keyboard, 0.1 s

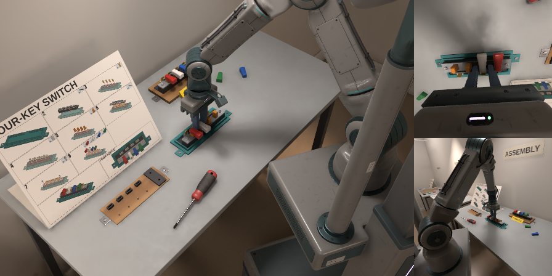R -16 1018 974, 0 100 0, -64 0 -77, 23. Base. Camera 1076, 0 75 67, 100 -1 0

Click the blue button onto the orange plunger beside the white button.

> r6
